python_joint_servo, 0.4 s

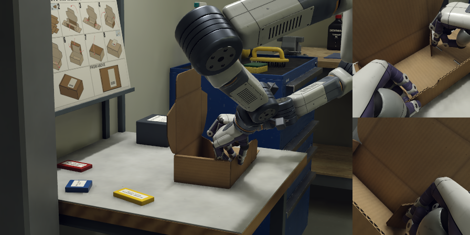R joints 15 40 -65 104 130 30 -90, 480 -71 41, 51 27 -82, 73 38 58, 0, tips 21 44 80, 18 45 123, 6 43 74, -10 40 66, -22 39 60. L joints 67 42 -123 122 -4 -50 124, 370 56 55, -9 -39 -92, -99 17 3, 0, tips 16 -40 124, 22 -53 125, 2 -50 124, -12 -47 121, -27 -50 110. Torso joints 802. Base. Camera -64 1410 477, 40 -89 -22, -91 -41 1
right.servo_j([0.259, 0.703, -1.134, 1.816, 2.275, 0.529, -1.569])
right.gripper.move(0.000)
right.move_thumb(0.021, 0.044, 0.080)
right.move_index(0.018, 0.045, 0.123)
right.move_middle(0.006, 0.043, 0.074)
right.move_ring(-0.010, 0.040, 0.066)
right.move_little(-0.022, 0.039, 0.060)
left.servo_j([1.163, 0.740, -2.145, 2.137, -0.062, -0.864, 2.157])
left.gripper.move(0.000)
left.move_thumb(0.016, -0.040, 0.124)
left.move_index(0.022, -0.053, 0.125)
left.move_middle(0.002, -0.050, 0.124)
left.move_ring(-0.012, -0.047, 0.121)
left.move_little(-0.027, -0.050, 0.110)
torso.move(0.802)
base.move(0.000, 0.000, 0.000)

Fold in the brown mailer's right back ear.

right.servo_j([0.265, 0.628, -1.140, 1.810, 2.337, 0.689, -1.629])
right.move_thumb(0.021, 0.045, 0.080)
right.move_index(0.017, 0.049, 0.124)
right.move_little(-0.022, 0.038, 0.060)
left.servo_j([1.154, 0.736, -2.144, 2.128, -0.063, -0.860, 2.164])
left.move_thumb(0.016, -0.068, 0.111)
left.move_index(0.020, -0.041, 0.120)
left.move_middle(0.005, -0.042, 0.120)
left.move_ring(-0.012, -0.045, 0.120)
left.move_little(-0.029, -0.049, 0.109)
